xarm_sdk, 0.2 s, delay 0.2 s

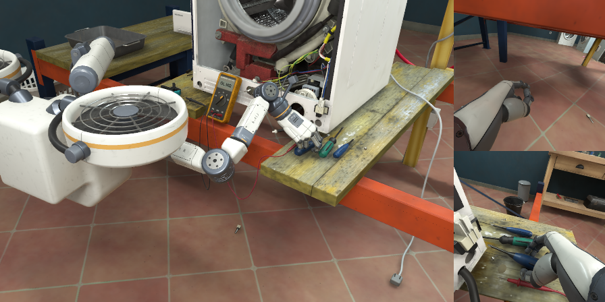R 319 -627 580, 41 -14 -90, -31 -95 0, 32, tips 14 24 124, 23 72 124, 6 70 124, -10 42 58, -22 41 52. L 298 71 256, 26 -67 -69, -95 -29 -8, 0, tips 33 -78 94, 28 -110 122, 6 -40 64, -10 -38 59, -22 -38 55. Camera -779 -915 1238, 75 39 -53, 47 -88 1
right.set_servo_cartesian([319.5, -626.8, 579.5, 179.8, -25.6, -17.9])
right.set_gripper_position(286)
right.move_thumb(14.5, 23.8, 123.9)
right.move_index(23.3, 71.8, 124.3)
right.move_middle(6.2, 70.5, 124.4)
right.move_ring(-10.2, 41.7, 57.6)
right.move_little(-22.1, 40.9, 52.1)
left.set_servo_cartesian([297.6, 71.3, 255.9, -173.0, -45.6, -78.2])
left.set_gripper_position(0)
left.move_thumb(32.8, -78.1, 94.4)
left.move_index(28.3, -109.6, 121.7)
left.move_middle(5.5, -40.4, 64.0)
left.move_ring(-10.0, -37.9, 58.9)
left.move_little(-22.1, -37.8, 54.7)

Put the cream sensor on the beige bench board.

right.set_servo_cartesian([319.5, -626.8, 591.4, 179.8, -25.6, -18.0])
right.set_gripper_position(341)
right.move_thumb(15.0, 20.3, 123.8)
right.move_index(23.3, 73.4, 124.7)
right.move_middle(6.2, 74.1, 125.3)
right.move_ring(-10.2, 40.9, 63.0)
right.move_little(-21.8, 39.8, 56.2)
left.move_thumb(32.9, -78.2, 95.1)
left.move_index(28.4, -109.8, 121.7)
left.move_middle(5.5, -40.4, 63.9)
left.move_ring(-10.4, -37.1, 59.1)
left.move_little(-22.0, -37.9, 54.7)
